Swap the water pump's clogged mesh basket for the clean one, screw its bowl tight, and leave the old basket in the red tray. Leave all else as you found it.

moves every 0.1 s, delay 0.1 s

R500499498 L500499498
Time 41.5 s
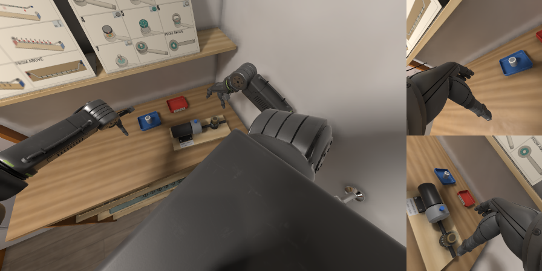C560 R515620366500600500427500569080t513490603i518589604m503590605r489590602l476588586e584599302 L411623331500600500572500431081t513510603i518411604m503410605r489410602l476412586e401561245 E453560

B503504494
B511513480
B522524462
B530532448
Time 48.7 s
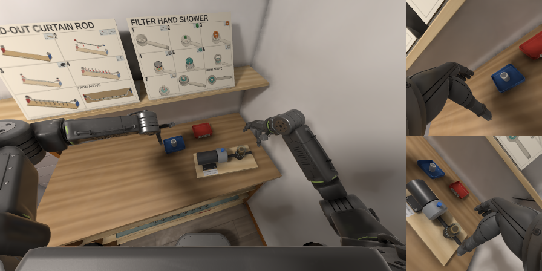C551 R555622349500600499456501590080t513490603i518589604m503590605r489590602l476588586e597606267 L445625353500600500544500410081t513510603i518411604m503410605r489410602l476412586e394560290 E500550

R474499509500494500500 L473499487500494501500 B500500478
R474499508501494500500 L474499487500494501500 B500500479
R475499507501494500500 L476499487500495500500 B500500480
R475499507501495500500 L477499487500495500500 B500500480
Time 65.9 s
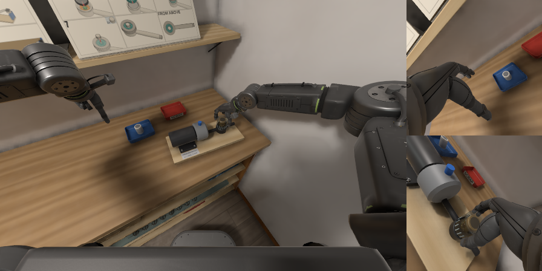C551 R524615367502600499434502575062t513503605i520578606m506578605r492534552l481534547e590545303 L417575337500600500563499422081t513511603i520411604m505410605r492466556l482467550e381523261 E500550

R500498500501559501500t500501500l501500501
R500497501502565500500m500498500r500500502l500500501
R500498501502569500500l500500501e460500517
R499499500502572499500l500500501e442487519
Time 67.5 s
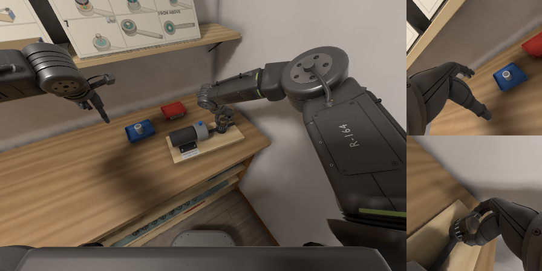C551 R524615368500600500582500558046t513510604i520569605m505569605r492534554l482533549e554535310 L417575337501600500563499422081t513511603i520411604m505410605r492466556l482467550e382523261 E500550

R501499498500431501500t501524496i499488499m500487498r500500498l501500498e569510491
R501499498500427501500t500523496r500500498e569515487
R501498498501427501500r500500498l500500498
R501499498501429501500r500500498l500500498
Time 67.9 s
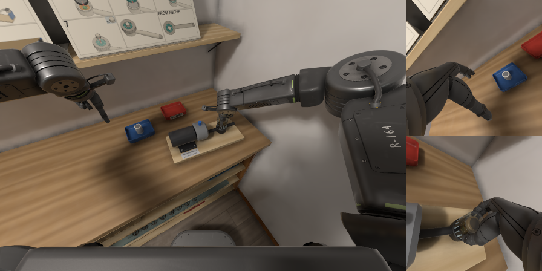C551 R523615367501600498506502600045t513511605i520569605m504568605r492534551l483533546e578536306 L417575337500600500563499422081t513511603i520411604m505410605r492466556l482467550e381523261 E500550

R501499497501433501500
R501499498501440501500t499522495i499487498r500500498l500501498
R501499499501446502500
R501499499501448502500
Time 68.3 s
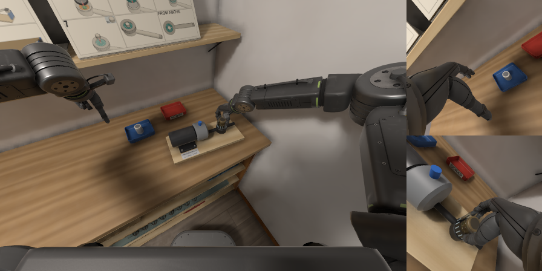C551 R523615367502600499443502582044t512512604i520569605m504569606r492534549l482533544e586538303 L417575337501600500563499422081t513511603i520411604m505410605r492466556l482467550e381523260 E500550

R501499499500445501500m501486496r500501499l500501499
R501499499500440501500
R501499499499434502500e468539514
R501499498499433502500
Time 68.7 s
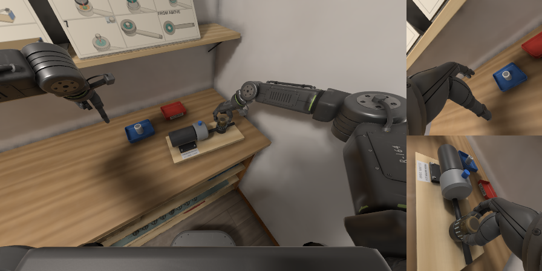C551 R523615368502600500405502531045t512511604i521568605m505568605r492535548l482534543e589552304 L417575337500600500563500422081t513511603i520411604m505410605r492466556l482467550e381523261 E500550

R501498498499448503500t501523495m500487497r500501499
R501498498500467502500t501517497i498491499m500490498
R501498498500482501500t500506500i499497500m500497500
R501499497500492500500t500499500i500501500m500501500r500499501
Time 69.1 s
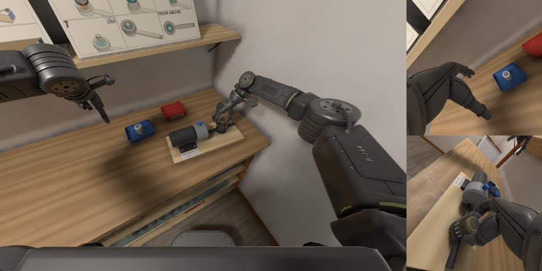C551 R524615367500600500403500476045t512511604i520568605m505568605r492535547l482535543e575559308 L417576337500600500563499422081t513511603i520411604m505410605r492466556l482467550e381523260 E500550

R501499498500512499500i501501500m500501500
R501499499500534499500t500499500i501502500m500502500e535491488
R502499499500554499500t500499500i500503500m500502500
R502499498500564500500t501494500i499506500m500505500r500500501l500500501
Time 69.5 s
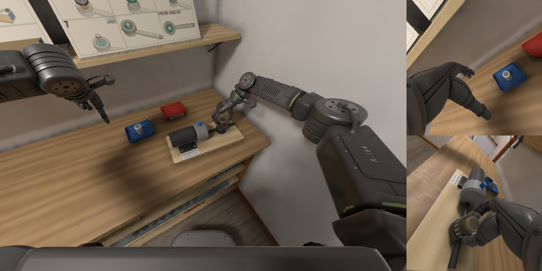C551 R524615368502600500400502494049t512508604i521570605m505570605r492534548l482535543e578559308 L417576337501600500563499422081t513511603i520411604m505410605r492466556l482467550e381523261 E500550

R500499497501563502500t501495500i499504500m500505500r500500503l500498502e530463486
R499498497502557503500t501497500m500503500l500499504
R499498497501551503500i500499500m501500500l500499503
R500498497500548502500t500501500m500499500r500500502e490463500
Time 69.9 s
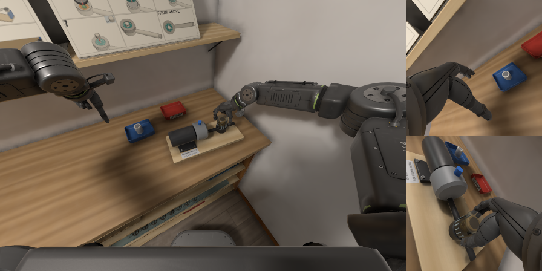C551 R523614368502600500425501566058t513504604i520575605m505575605r492534551l482533546e588542303 L417575337500600500563500422081t513511603i520411604m505410605r492466556l482467550e381523261 E500550

R500499497500547501500i500499500l500500501e493488502
R500499499501549501500m500499500l500500501e496509504
R500499500502556500500r500500503l501500503
R501498501502564500500
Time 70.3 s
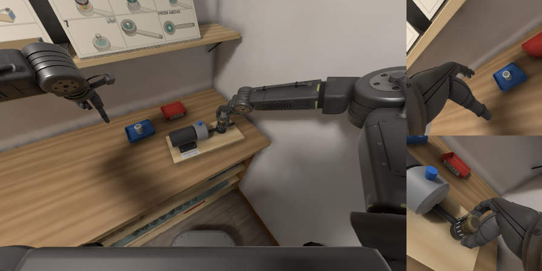C551 R523615367501600498473502596057t513505604i520574605m505574605r492534553l482533548e586541304 L417575337500600500563500422081t513511603i520411604m505410605r492466556l482467550e381523261 E500550

R500498501502570500500e458503517
R500498500501573500500l500500501e442492518
R500499499501574499500e429486516
R500498499501572498500t500503500i500497500m500498500e424486511
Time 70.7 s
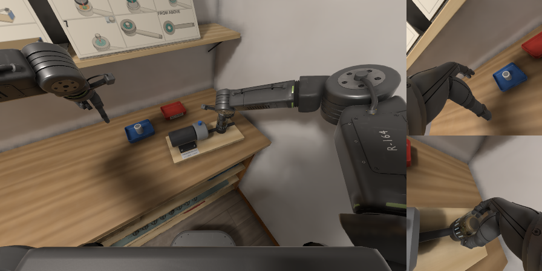C551 R523615367499600499543502590057t513505604i520574605m505574605r492534555l482533550e576541308 L417575337500600500563500422081t513511603i520411604m505410605r492466556l482467550e381523261 E500550

R500497499501556498500t500505500i500495500m500495500e437491506
R499496498501536499500t500505500i500495500m500495500
R500498498500520500500t500505500i500495500m500495500e476498500
R502499498500512500500t500505500i500498500m500498500
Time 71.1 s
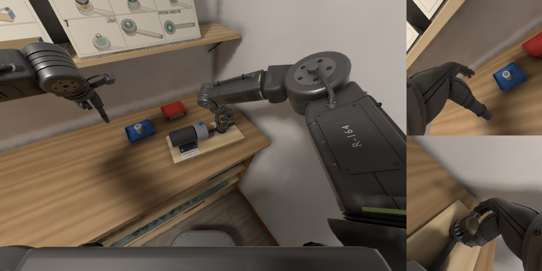C551 R524614367500600500587500549049t512509604i520570605m505570605r492534555l482533550e556537311 L417575337501600500563499422081t513511603i520411604m505410605r492466556l482467550e382523261 E500550

R501499498500508500500t501504500e485498500
R501499499500503500500t501512499i499495500m500495499r500500499l500500498
R500499499500486500500t502521497i498490499m500491498r499500497
R501499499500466500500t502523496i498488499m499489497
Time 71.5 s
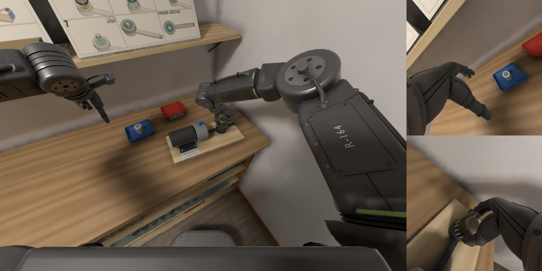C551 R524614367500600500589500545046t512510604i520569605m505569605r492534554l482533549e552535310 L417575337501600500563499422081t513511603i520411604m505410605r492466556l482467550e382523261 E500550

R502500499499447500500t503524495i499487498m500488497l501500498e545494496
R501499499499436500500r500500498e563504493
R501499499500429501500r500500498l501501498
R500499499500427501500r500500498l500500498e567516486
